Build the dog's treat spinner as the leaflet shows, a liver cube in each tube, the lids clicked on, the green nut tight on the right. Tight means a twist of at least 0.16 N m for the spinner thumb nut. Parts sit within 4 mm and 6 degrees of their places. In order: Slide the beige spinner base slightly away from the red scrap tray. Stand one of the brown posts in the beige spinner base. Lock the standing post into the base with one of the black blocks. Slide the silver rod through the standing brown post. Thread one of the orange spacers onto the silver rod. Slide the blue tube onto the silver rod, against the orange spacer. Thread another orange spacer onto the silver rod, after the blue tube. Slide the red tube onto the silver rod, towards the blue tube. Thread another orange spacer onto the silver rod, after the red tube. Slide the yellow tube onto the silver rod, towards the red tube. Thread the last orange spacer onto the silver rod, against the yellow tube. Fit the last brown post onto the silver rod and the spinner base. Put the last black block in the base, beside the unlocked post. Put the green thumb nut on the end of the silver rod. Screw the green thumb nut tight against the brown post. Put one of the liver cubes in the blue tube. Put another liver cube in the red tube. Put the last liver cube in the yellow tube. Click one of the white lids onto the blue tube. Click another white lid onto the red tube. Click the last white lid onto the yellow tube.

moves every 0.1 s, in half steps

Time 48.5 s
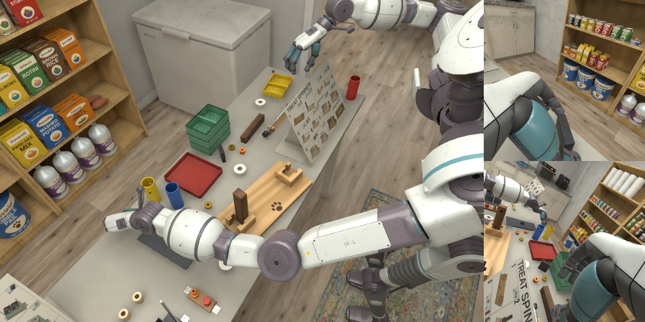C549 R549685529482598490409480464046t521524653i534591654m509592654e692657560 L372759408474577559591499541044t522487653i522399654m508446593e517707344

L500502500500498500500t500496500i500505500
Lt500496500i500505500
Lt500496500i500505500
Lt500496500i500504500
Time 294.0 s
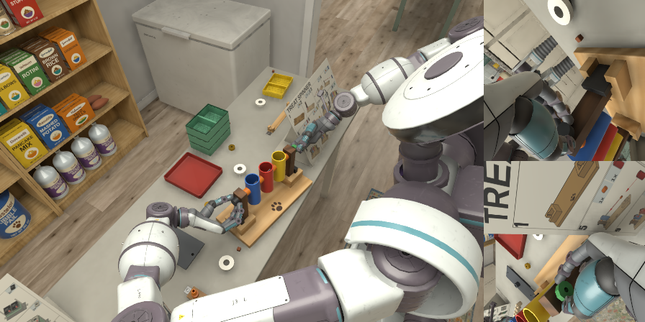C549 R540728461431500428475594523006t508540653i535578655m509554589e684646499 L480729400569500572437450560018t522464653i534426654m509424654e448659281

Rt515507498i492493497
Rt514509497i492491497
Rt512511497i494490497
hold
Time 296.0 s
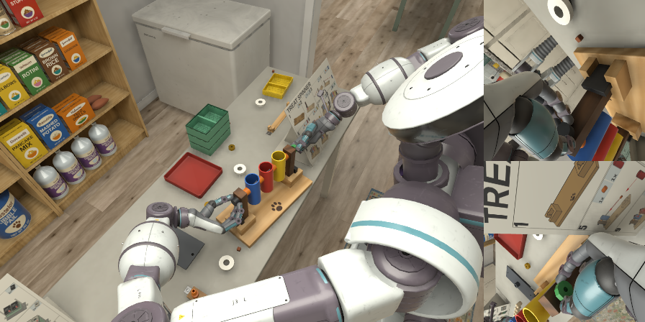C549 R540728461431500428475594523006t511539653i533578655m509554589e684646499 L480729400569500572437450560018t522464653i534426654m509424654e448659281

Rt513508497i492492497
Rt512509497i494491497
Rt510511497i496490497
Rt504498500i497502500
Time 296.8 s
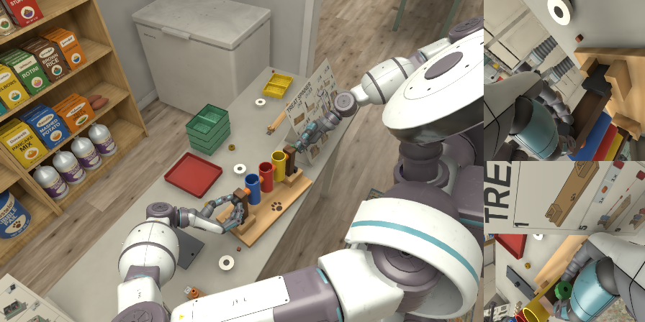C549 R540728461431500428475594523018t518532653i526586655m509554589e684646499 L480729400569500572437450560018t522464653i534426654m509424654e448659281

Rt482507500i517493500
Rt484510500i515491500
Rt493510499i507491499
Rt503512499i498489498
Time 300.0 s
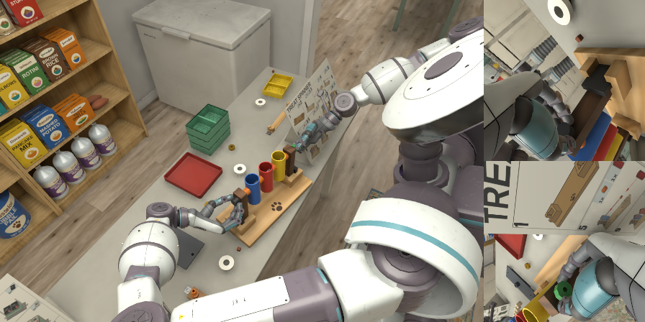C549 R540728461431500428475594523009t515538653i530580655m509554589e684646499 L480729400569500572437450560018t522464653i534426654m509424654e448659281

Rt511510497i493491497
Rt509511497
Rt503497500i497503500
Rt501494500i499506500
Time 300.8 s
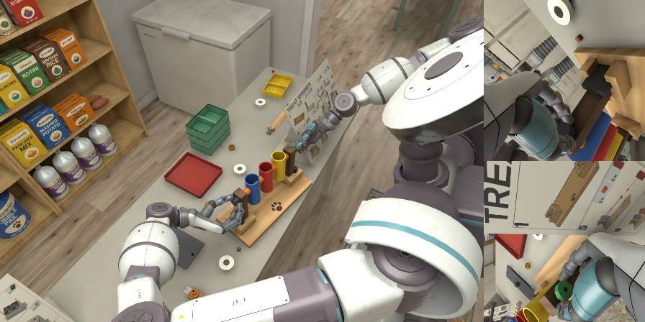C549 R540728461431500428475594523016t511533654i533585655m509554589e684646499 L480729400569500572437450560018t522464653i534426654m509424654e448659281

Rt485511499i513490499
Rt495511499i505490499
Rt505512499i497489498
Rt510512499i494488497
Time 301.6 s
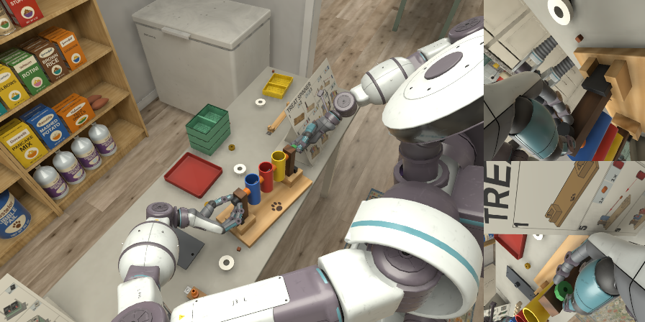C549 R540728461431500428475594523001t506543653i538575655m509554589e684646499 L480729400569500572437450560018t522464653i534426654m509424654e448659281

Rt512505498i492494497
Rt514506498i492494497
Rt514507497i492493497
Rt514509497i494491497
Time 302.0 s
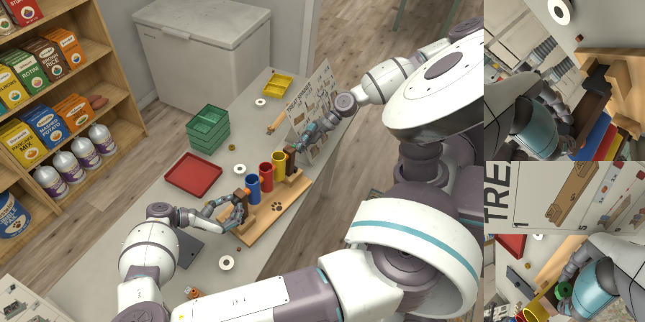C549 R540728461431500428475594523010t515537653i528580655m509554589e684646499 L480729400569500572437450560018t522464653i534426654m509424654e448659281

Rt512511497i495490497
Rt505499500i496502500
Rt503497500i498504500
Rt501495500i500505500
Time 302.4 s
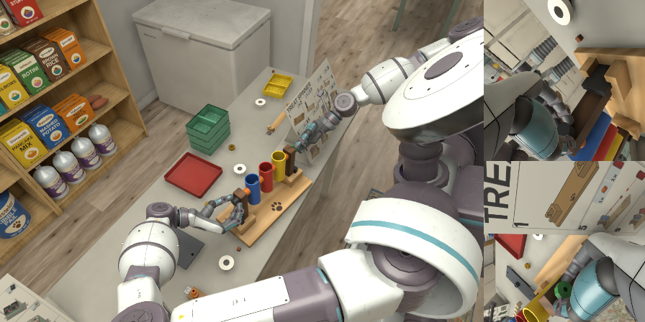C549 R540728461431500428475594523015t521534653i523585655m509554589e684646499 L480729400569500572437450560018t522464653i534426654m509424654e448659281

Rt496497500i504503500
Rt488501500i511499500
Rt482506500i517494500
Rt483510499i516490499
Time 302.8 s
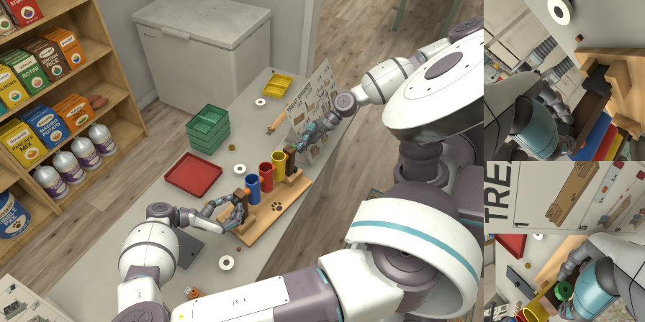C549 R540728461431500428475594523014t507535654i537583655m509554589e684646499 L480729400569500572437450560018t522464653i534426654m509424654e448659281

Rt491510499i509490499
Rt501511500i500490499
Rt508512499i494488498
Rt510511499i493489497
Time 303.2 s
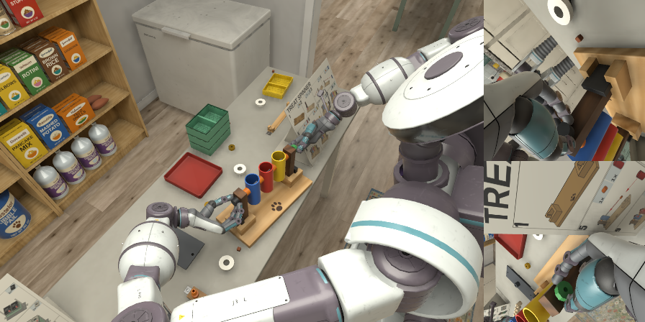C549 R540728461431499428475594523000t503544653i541573655m509554589e684646499 L480729400569500572437450560018t521464653i534426654m509424654e448659281

Rt510506500i494492498
Rt511505500i495493498
Rt512505499i494494497
Rt513506498i493494497
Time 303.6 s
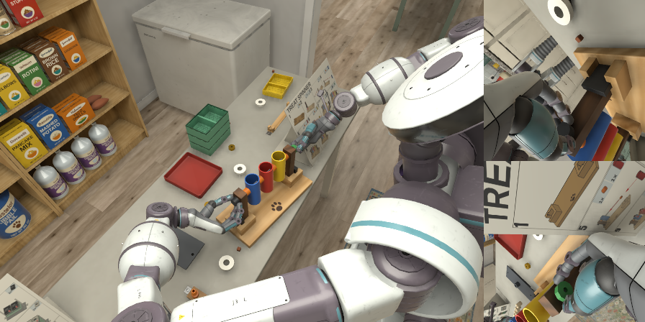C549 R540728461431500428475594523004t507541653i537576655m509554589e684646499 L480729400569500572437450560018t522464653i534426654m509424654e448659281

Rt514506498i491494497
Rt514508497i491492497
Rt513509497i492491497
Rt511511497i494490497
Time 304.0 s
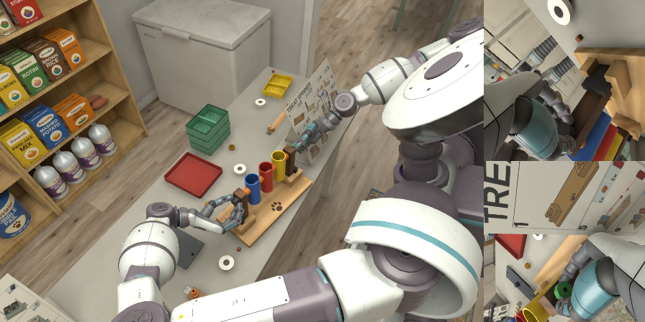C549 R540728461431500428475594523011t518536653i526581655m509554589e684646499 L480729400569500572437450560018t522464653i534426654m509424654e448659281

hold
Rt502497500i498503500
Rt500495499i500506500
Rt497495499i502505500
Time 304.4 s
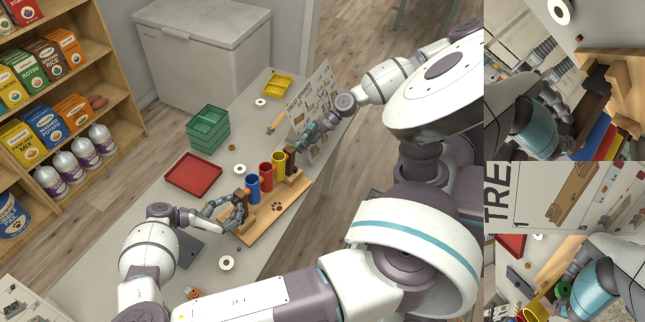C549 R540728461431500428475594523016t522533653i523585655m509554589e684646499 L480729400569500572437450560018t522464653i534426654m509424654e448659281

Rt490498500i508501500
Rt484504500i515496500
Rt482509500i517491500
Rt487510500i512490500
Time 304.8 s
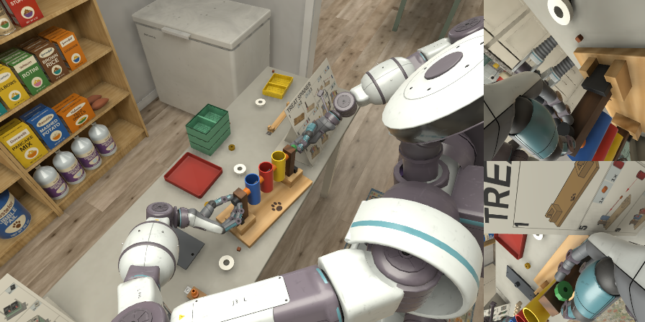C549 R540728461431500428475594523010t504537653i540581655m509554589e684646499 L480729400569500572437450560018t522464653i534426654m509424654e448659281

Rt497511500i503490499
Rt506512500i496489498
Rt510512499i493488497
Rt510506500i495493498
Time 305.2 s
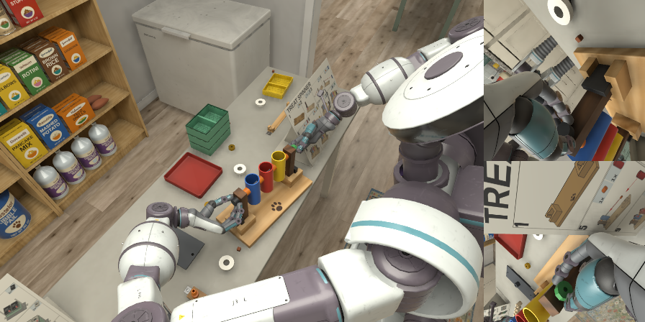C549 R540728461431499428475594523000t504545653i540573655m509554589e684646499 L480729400569500572437450560018t522464653i534426654m509424654e448659281

Rt510505500i495494498
Rt511504499i494494497
Rt511505498i493494497
Rt512505498i492494497
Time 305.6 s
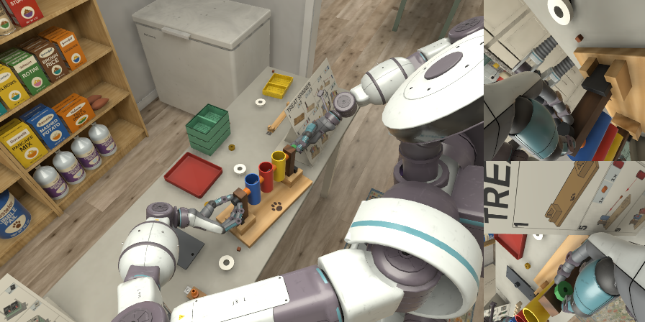C549 R540728461431500428475594523004t508541653i535577655m509554589e684646499 L480729400569500572437450560018t522464653i534426654m509424654e448659281

Rt513506497i492493497
Rt514508497i493493497
Rt513510497i494491497
Rt511511497i496491497
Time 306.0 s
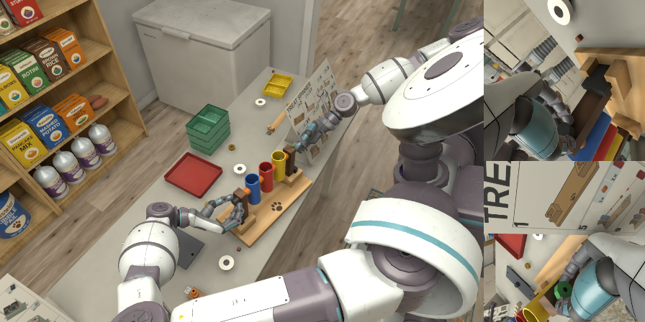C549 R540728461431500428475594523011t519536653i526581655m509554589e684646499 L480729400569500572437450560018t522464653i534426654m509424654e448659281

Rt504498500i496502500
Rt502495500i498505500
Rt500495500i500505500
Rt494497500i505503500
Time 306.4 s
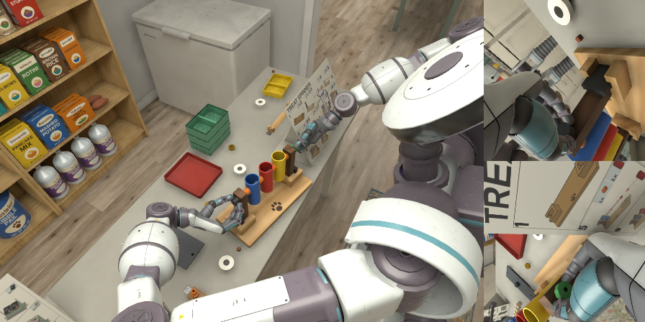C549 R540728461431500428475594523018t521532653i523586655m509554589e684646499 L480729400569500572437450560018t522464653i534426654m509424654e448659281

Rt487502500i513498500
Rt482507500i517493500
Rt484510500i515490500
Rt493511499i507490499 Lt503479494i498509497m499510496
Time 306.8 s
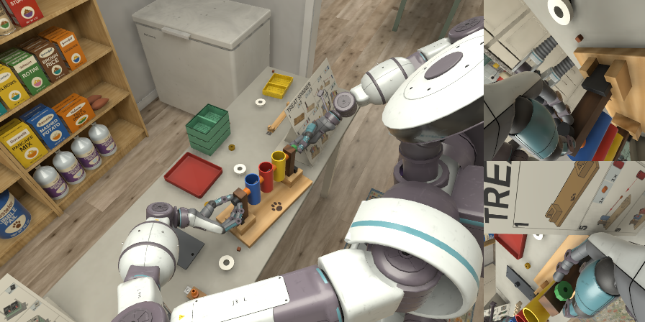C549 R540728461431499428475594523008t501538654i542579655m509554589e684646499 L480729400569500572437450560018t522464653i534426654m509424654e448659281

Rt503512499i499489498
Rt509513499i493488497
Rt511507500
Rt510505500i494493498
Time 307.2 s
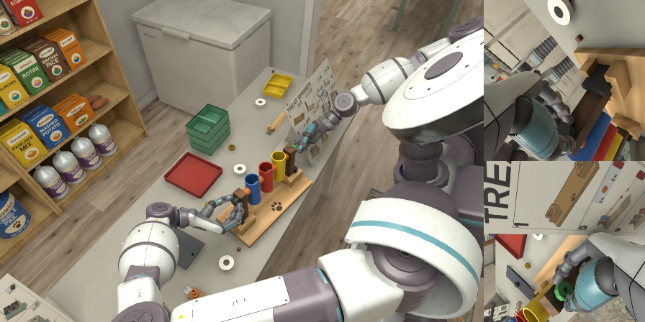C549 R540728461431499428475594523000t504545653i540574655m509554589e684646499 L480729400569500572437450560018t522464653i534426654m509424654e448659281

Rt511505500i495493498
Rt511505499i493494498
Rt513505498i492494497
Rt515506498i492494497
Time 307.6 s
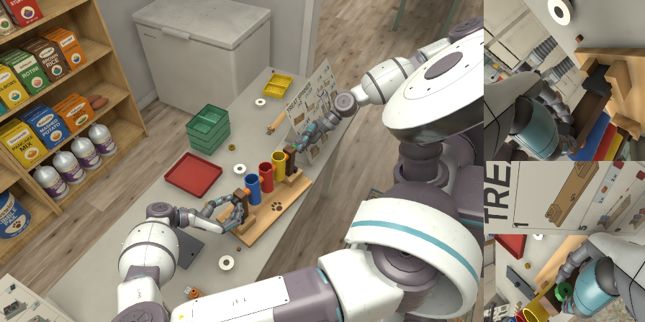C549 R540728461431500428475594523006t508539653i534578655m509554589e684646499 L480729400569500572437450560018t523464653i534426654m509425654e448659281

Rt515508497i492493496
Rt514510497i493491497
Rt512511497i494489497
Rt505499500i496500500
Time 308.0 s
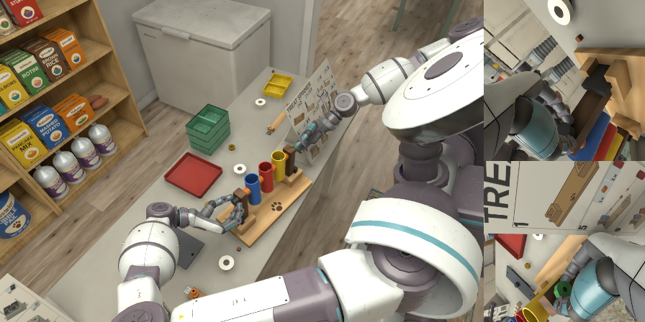C549 R540728461431500428475594523011t520537653i525582655m509554589e684646499 L480729400569500572437450560018t523464653i534426654m509425654e448659281

Rt501496500i498503500
Rt499494500i500504500
Rt496496499i503503499
Rt490500500i510500500 Lt501479494
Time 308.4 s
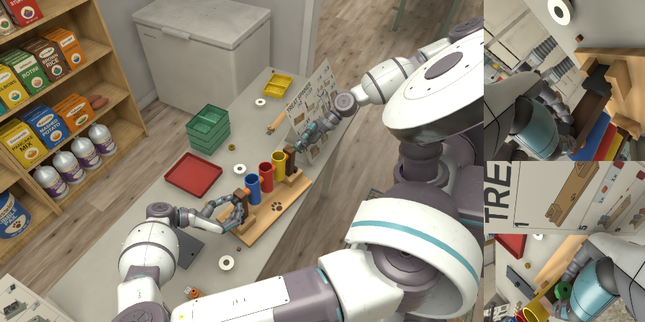C549 R540728461431500428475594523019t519531653i525586655m509554589e684646499 L480729400569500572437450560018t523464653i534426654m509425654e448659281

Rt483506500i516495500
Rt483510500i517491500
Rt489510499i510490499
Rt499511499i501490499
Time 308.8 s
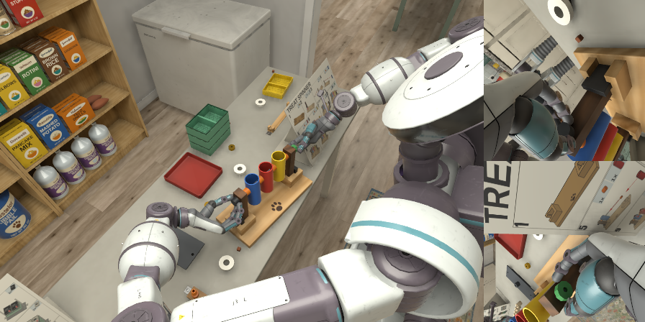C549 R540728461431499428475594523004t501541653i543577654m509554589e684646499 L480729400569500572437450560018t522464653i534426654m509425654e448659281

Rt507512499i495489498
Rt509512499i493489497
Rt510506500i495493498
Rt510505500i495494498
